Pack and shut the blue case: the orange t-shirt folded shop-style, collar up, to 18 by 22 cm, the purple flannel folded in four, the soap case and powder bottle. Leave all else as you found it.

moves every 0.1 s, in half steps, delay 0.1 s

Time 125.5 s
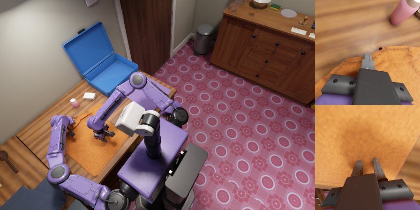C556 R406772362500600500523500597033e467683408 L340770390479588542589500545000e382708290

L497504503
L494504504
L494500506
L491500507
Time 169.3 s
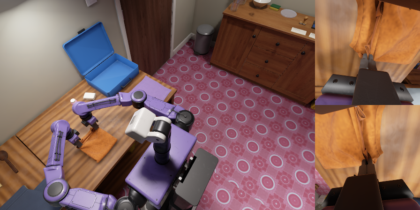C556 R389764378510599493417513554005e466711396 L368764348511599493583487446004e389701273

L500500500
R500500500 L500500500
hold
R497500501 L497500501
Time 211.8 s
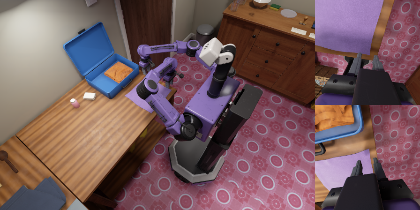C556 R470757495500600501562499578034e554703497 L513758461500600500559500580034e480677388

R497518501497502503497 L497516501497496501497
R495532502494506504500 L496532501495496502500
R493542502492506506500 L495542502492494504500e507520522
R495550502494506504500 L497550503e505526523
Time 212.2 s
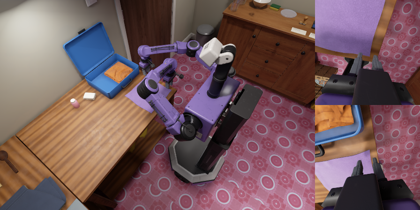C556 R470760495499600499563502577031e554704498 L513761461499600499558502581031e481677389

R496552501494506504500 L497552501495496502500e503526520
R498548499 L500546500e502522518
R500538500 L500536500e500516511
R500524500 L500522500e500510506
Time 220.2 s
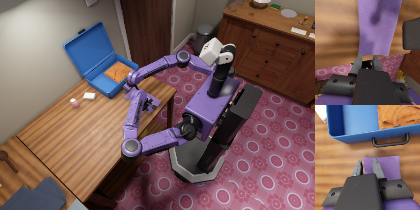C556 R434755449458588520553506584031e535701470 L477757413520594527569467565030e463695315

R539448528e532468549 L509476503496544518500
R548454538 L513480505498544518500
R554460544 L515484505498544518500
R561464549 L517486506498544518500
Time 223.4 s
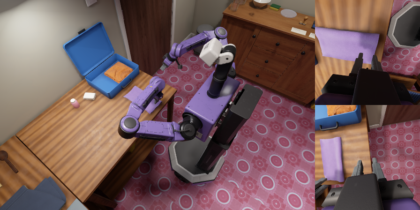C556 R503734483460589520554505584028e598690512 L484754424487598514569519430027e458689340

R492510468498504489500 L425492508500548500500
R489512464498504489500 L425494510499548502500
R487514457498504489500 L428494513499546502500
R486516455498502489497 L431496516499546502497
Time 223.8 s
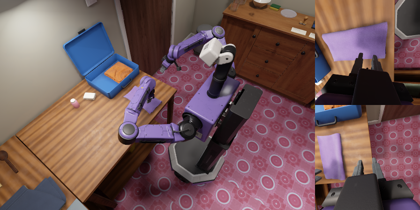C556 R502736478466592520556503583028e592687511 L472752425491598516550518415027e457694335

R485516452498502489500e445486483 L434498519500546500500
R484516448498502489500e441486480 L436498524500548500500e495526509
R481518438498504487500e431484472 L438500527500548500500e492526518
R475520428497506484500e419478459 L436500531500548500500e493526525
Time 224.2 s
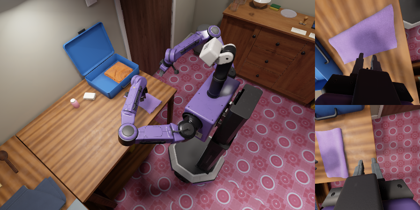C556 R499738471472594519557500582025e584684508 L461752428495598517527518405024e456697335

R469520413497506480500e407476446 L438502531500546500500
R462520402497506480500e398478435 L438504531499546502500
R459522392497504480500e395482425 L440506532502544501500
R456524389496504482500e398490417 L444506531502542501500
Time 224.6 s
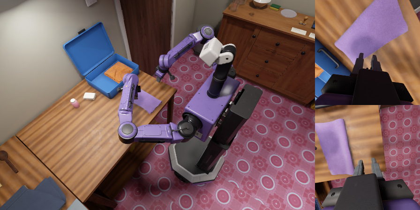C556 R495741459482597519559495580025e570680500 L452752433500598518502518402024e455701340

R455526387495504483500e401498412 L448508528500540500500
R454528389495504483500e407506408 L451508530499538502500
R454530389495506483500e411514403 L454510528499538502500
R455532391495506483500e415522398 L455510527501540503500
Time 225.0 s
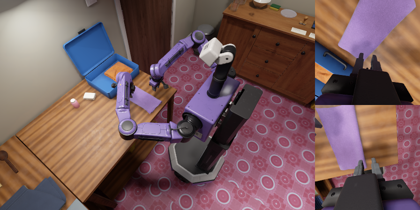C556 R487745442493598517561491579025e554679487 L443753438504598517480517404024e455704346

R457538394496506482500e424530397 L455514525500542500500
R459544399496504482500e428540396 L457518525500544500500
R462560408497504484500e436552404 L462532525500540500500
R466574420498502489500e446558413 L467544522500536500500
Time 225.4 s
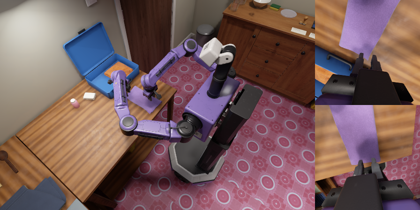C556 R480751425504599515562486577025e541683471 L436755442508598515459517411024e455707353

R473576438497502490500e460558433 L475550517501528503500
R480566455e472550452 L483546513501520503500
R488544473 L491532507501512503500
hold
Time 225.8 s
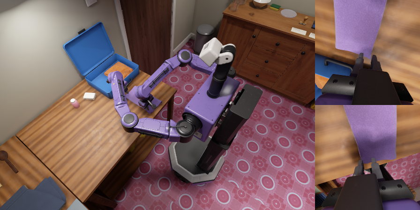C556 R476762414511598514562482576025e533692459 L431762445510599514444517419024e456711359

hold
hold
L500500500500500500500
hold
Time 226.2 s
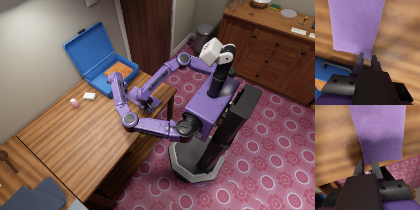C556 R475765412511599513562483576025e532694457 L431764446510599514442517421024e456712360

hold
R499504502 L500504500
R500508500 L500508500
R500514500 L501516498
R500520500 L501520498
R498522499 L501524498
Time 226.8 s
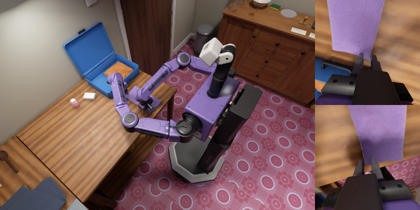C556 R475766412511599513562483576025e532694457 L431765446510599514442517421024e456713360

R498524499 L501524498
R498520499500502500500 L499522497
R500518500 L499518497
hold
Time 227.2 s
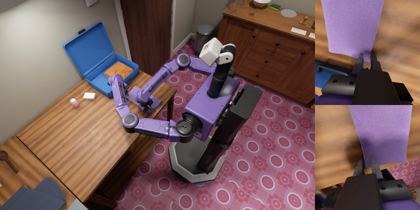C556 R475769412511599513562483576025e532696457 L431769445510599514442517421024e456714360

hold
hold
hold
R501500498 L502502501
R501502496501498498500 L502504501501500498500
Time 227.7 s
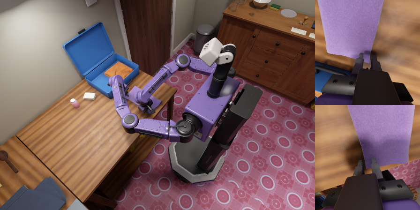C556 R475770412511599513563483576025e532696457 L431770445510599514442517421024e456714359

R501504496
L502504501
hold
L502504501
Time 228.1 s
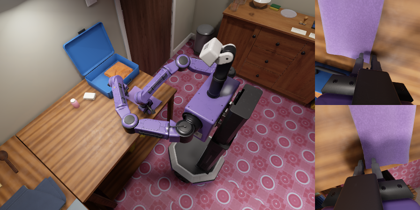C556 R475771412512598514562482576025e532697456 L431771445511598514442518421024e456715359

R501502503500500500495 L502504501500500500493
R502502505 L503504503
R504502506500500500492 L504504506500500500495
R506502508 L506504506
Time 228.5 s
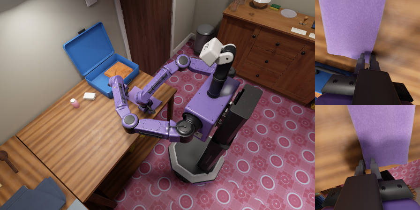C556 R475771412512598514562482576013e532697456 L431771445511598515442518421014e456715359

R506504506500500500497 L506504508500500500494
R504502508 L506504508
R504502506500500500496 L504504508500500500497
R504502506 L504504508
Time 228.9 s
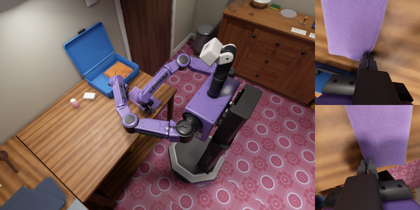C556 R476771413511598514562482576005e532696457 L432771446511598515442518421003e456715360

R504506506 L504506506
R504504506 L504504506
hold
hold
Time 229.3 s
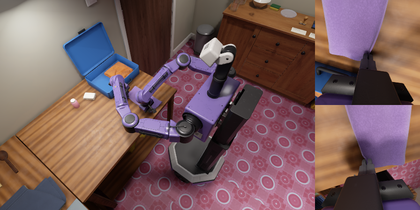C556 R476771414511598514562482576004e532696458 L432771447511598515442518421003e456715361

hold
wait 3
R501498503498500499500 L501500504497500501500
R501492503 L502494505
R502482505 L504484508
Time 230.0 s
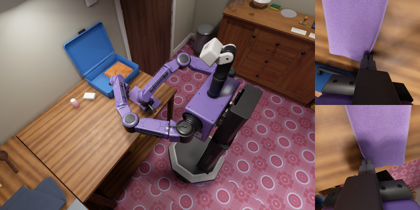C556 R477770414511598514562482576004e532695459 L433771447511598514442518421003e456715361

R504474506 L506474508
R507468509 L507468509
R509464510499500502500 L509464510
R511466512 L511464512
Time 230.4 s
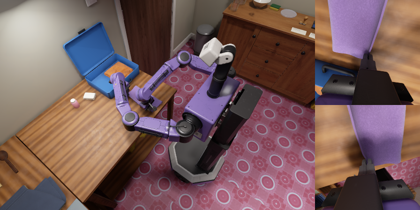C556 R477767415511598513562483577004e533693460 L434767448510599514442517421003e456713362

R510466514 L510466514
R511468517e509484518 L512468515
R513468517 L513470517
R515470518 L512470519
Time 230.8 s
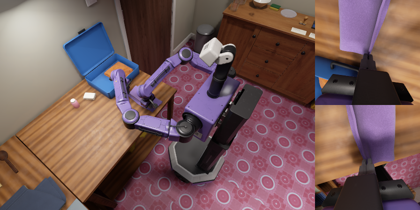C556 R479761417511599513562483577004e535689463 L435762451510599514442517421003e457710364

R514472520 L514472520
R513478517 L513476517
R510482514 L510482514
L507490511
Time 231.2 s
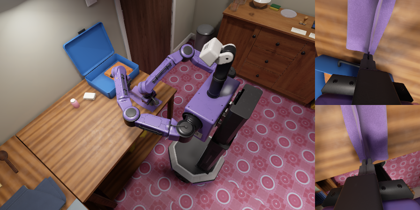C556 R481757420510599513562483577004e537686466 L437757453510599513442517421003e458707366

R502494505 L504494506
hold
hold
R502500501
L500500500
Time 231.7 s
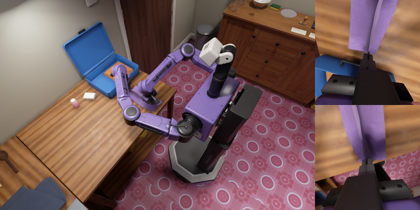C556 R482756421511599513562483577004e538685467 L438756454510599514442517421003e458707367

R502500501
R504496506 L504496506499500502500
R507490509497500501500 L509488510497500503500
R513482517495500502500 L515480518494502504500e510492527
R519476524494500504500 L520472526494502504500
R524474529494500506500e529488550 L523470531494502506500
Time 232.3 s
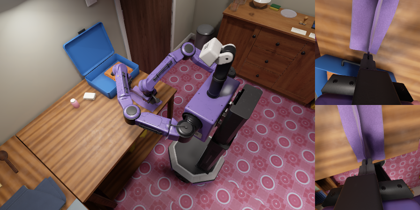C556 R482755422510599512562484577004e539684469 L439755455509599512441515420003e459706369

R525474532494500506500 L527470533494502506500
R527476533492500506500 L528474535492502506500
R528480535492500506500 L530476536492502506500
R530482536492500504500 L529478538492502506500
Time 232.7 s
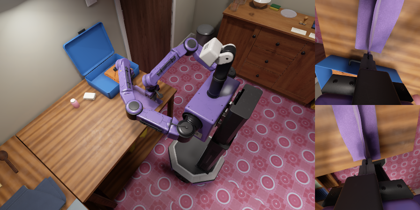C556 R486751427507599509563489577004e544682477 L443751460506599509440511421003e461703375

R531482538494500504500 L531480538494502506500
R531484538494498504500e542498551 L530482540494502506500
R531486538494498504500e543504553 L530484540494502506500
R530488540492498504500 L530486540494502506500
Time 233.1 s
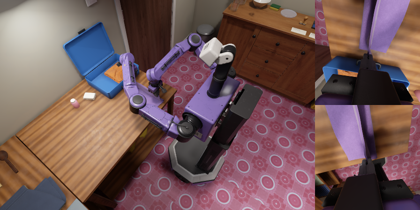C556 R491748432504600505563494578004e551680485 L447747466504600505439506421003e466700383

R530490540492500504500 L530488540494502506500
R526492535494500504500 L528492535
R522494527 L522494527497500503500
L515496518497500501500
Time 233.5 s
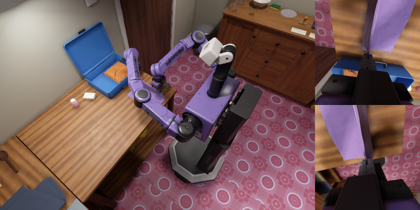C556 R495747439501600501562499578004e558681492 L452746473501600501438501422003e472699391

hold
L501500503
hold
hold
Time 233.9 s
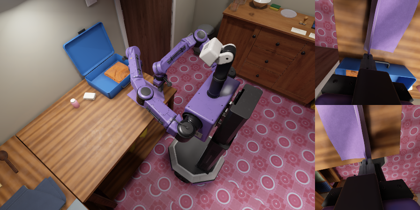C556 R497746441500600500562499578004e560681494 L454745475500600500438500421003e475699394

hold
R497500497 L496500494
R493502491 L491502488e488506485
R485504482501500498500 L484504480503500499500e476508472
R481508474 L478508471
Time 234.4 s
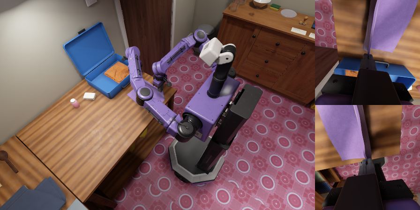C556 R497746440501600500562499578004e560681494 L453745474500600500438500421003e474699393

R477510469503498497500 L473510467505500498500
R475512468e464506468 L474512465
R475514468505498498500e463508466 L474514465505500498500
R477518469e463510466 L475518468504500495500
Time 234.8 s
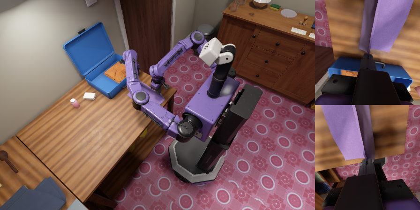C556 R493748435502600502562497579004e555681490 L449747469501600502438503422003e469700387

R476520471505500498500e464510464 L475522468504502495500
R476524471505500498500 L476526471504502495500
R478526471506500496500 L478528471506502496500
R480528472 L478528471506500496500
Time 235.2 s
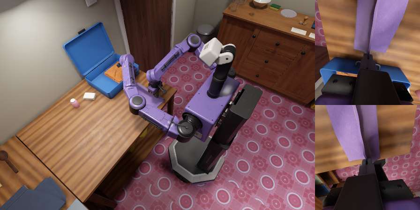C556 R489751431504600505561494579004e549683484 L445750464504600505438506422003e465702381

R480530474505500498500 L480530472506500496500
R480530474505500498500 L480530474506500496500
R480530474506498496500 L480532474506500496500
R481530474506498496500e469522462 L480532474506500496500
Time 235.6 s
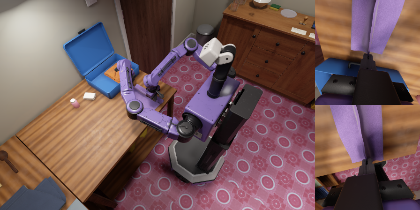C556 R486756427506600507561490578004e544684478 L442755460506600508438510422003e462705376

R481532474506498496500 L481534474506500496500
R481532474506500496500 L483534477506502496500
R483534477506500496500 L483534477506502496500
R483534477508500496500 L485536478506502494500e489528471
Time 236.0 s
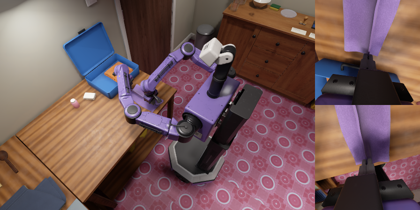C556 R483761423509599511560486579004e540688472 L439760456508599511438514423003e459708370

R484536480508498496500 L485536478506500494500e489528471
R487534483508498496500 L486538480506500494500e493528472
R490530486506500496500 L488534485506500496500e495526479
R494524492505500498500 L493528489
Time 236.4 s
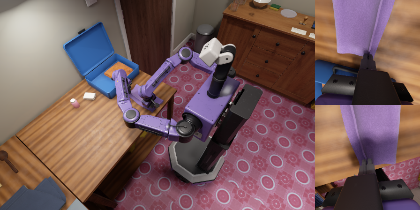C556 R480766420512598515559481578004e536691466 L437766453512598514438518424003e457712366

R498516495 L496516494503500497500
hold
hold
hold
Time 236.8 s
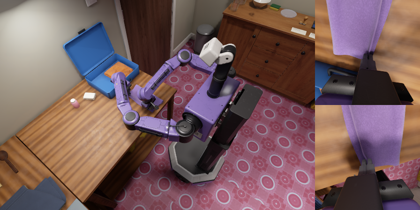C556 R480769419512598516559480578004e534693463 L436769452513598516438521424003e457714364

R500500500
hold
R500500500500500500507 L500500500500500500508
R499498497 L501500498
R497498497500500500512 L499498497500500500512
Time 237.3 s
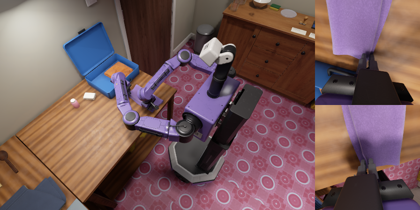C556 R480769419512598516559480578011e534693463 L436769452513598516438521424011e457714364

R496496494 L496496494
R494494492500500500509 L494494492500500500508
R494490492 L495490490
R494486492 L495486490
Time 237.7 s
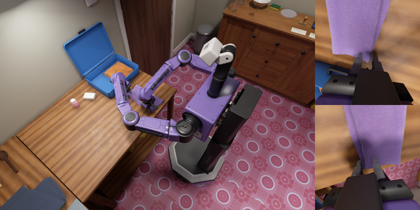C556 R479768418512598516559480578031e534693462 L435769451513598516438521424031e457714363

R497472497e503492499 L496474492499494502500
R501456503e506486506 L499462496499488502500
R509438512499500502500 L501448496500478500500
R515426524501498504500 L503444497500468500503
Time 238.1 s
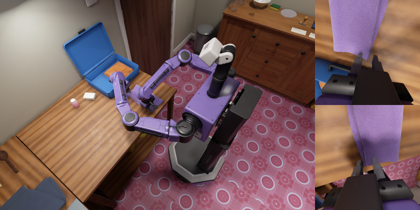C556 R479764417512598516559480578031e534691461 L435765450512598516441520422031e456712362

R522428540501498509500 L506448494500460500500
R530438555502498513500e545450565 L512462491500456500500
R537450570501496515500e556456583 L517472489498454499500
R543458583502496518500e565464593 L520480486498454499500
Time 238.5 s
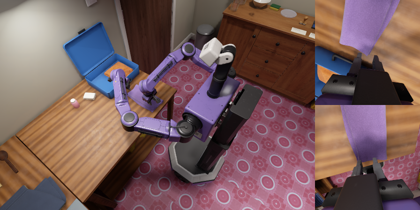C556 R482753423507598517559482578031e539684467 L436757449508598519458520411034e456707359

R548464593502496518500e576468599 L523484483498456499500
R552468599502496518500e584476599 L526486480498456499500
R554470601502496518500e591484598 L531488477500456500500
R553474603502496518500e597492593 L534490476500456500500
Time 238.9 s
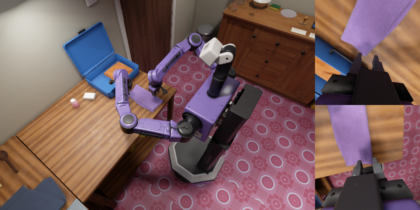C556 R489747438496598518559488580031e550679482 L439754446504598519481520404034e455704354

R552476601502496518500e599500586 L537494473498456499500
R549478598502496518500e600506577 L540494471498456499500
R541478589503498516500e593510567 L542496470499454497500
R534478580503498516500 L547498470498454499500
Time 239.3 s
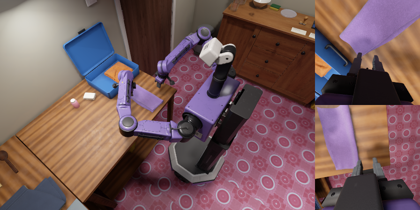C556 R497744453486597518558493581031e566678496 L445753442499598519505519402034e455701348

R524480570503498516500 L558500467498454499500e503484467
R517480565503496516500 L571502466498454499500
R510482561503496516500 L587504463498454499500
R507482558501496515500 L600504463498456499500
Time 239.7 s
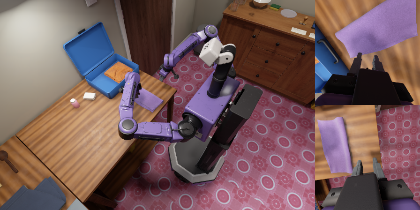C556 R501740464477595519557497582031e579680504 L454753437494598518529519406034e456698343

R504484556501498515500 L608506464498456499500e507472486
R502484554501498515500 L611508462498456499500e508468494
R499484552503498516500 L610510464498454499500e508470503
R499484551503496516500 L606514465499454497500
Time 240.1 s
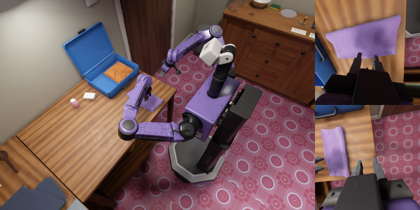C556 R502738473469593519556502583031e588684509 L470754431490598516551519416034e457693341

R501484551503496516500 L596524468499456497500
R502482549501496515500 L584536472498458499500
R503484541502498513500 L565546478498468499500
R502488530 L544550484498476499500
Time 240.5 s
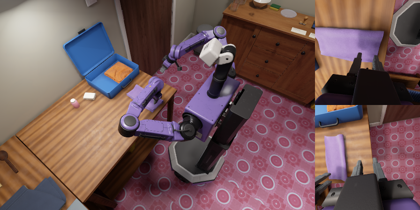C556 R502735481460590520554505584031e596687511 L485758426487598513570518430034e458689343

L525538490
R499496508 Le495508507
hold
hold
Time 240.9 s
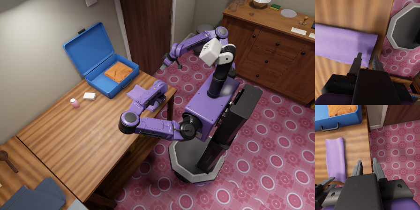C556 R502734484458589520554506584031e599689512 L489764424486598511575518436034e458688347

hold
hold
L499504502
L499508502
L501516503
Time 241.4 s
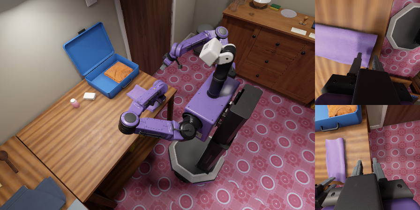C556 R502734484458589520554506584031e600689512 L489764424486598511575518436034e458689347

L501520503501498498500
L501524503499498497500
L501526503
L501524503499500497500
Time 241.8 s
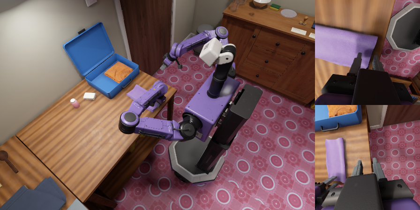C556 R502734484458589520554506584031e599689512 L489767425487599511576517437034e458690348

L501518503
L501510503
hold
hold
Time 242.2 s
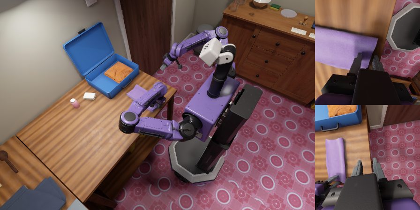C556 R502734484458589520554506584031e599689512 L490770425488599510575516436034e457691349

hold
hold
L500502500
L500504500
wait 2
L500502500
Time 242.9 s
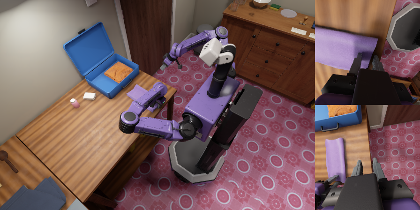C556 R502734484458589520554506584031e599689512 L490771425488599510576516436034e457691349

L500504500500500500494
L497504501
L495504502498500499490
L494502504
